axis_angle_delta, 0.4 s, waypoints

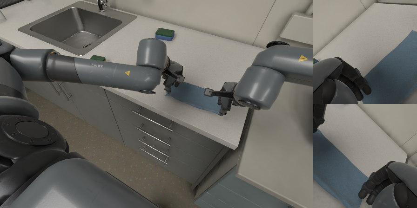R 513 10 52, -1 -1 -100, 98 20 -1, 27, tips 17 25 123, 25 69 125, 6 69 124, -13 40 67. L 520 204 46, 0 0 -100, -100 6 0, 28, tips 17 -25 123, 26 -69 125, 6 -69 125, -13 -40 67. Camera 115 38 490, 53 31 -79, 50 -87 0

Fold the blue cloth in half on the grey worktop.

right position: 1.3 2.3 -3.1; rotation: 0.55 -0.84 0.02 0.2; gripper: 2.7; thumb: 0.0 -0.1 0.0; index: 0.0 0.0 0.0; middle: 0.0 0.0 0.0; ring: 0.0 0.0 0.0
left position: -0.8 -0.6 -3.1; rotation: -0.13 0.02 0.99 0.4; gripper: 2.7; thumb: 0.0 0.0 0.0; index: 0.0 0.0 0.0; middle: 0.0 0.0 0.0; ring: 0.0 -0.1 0.0
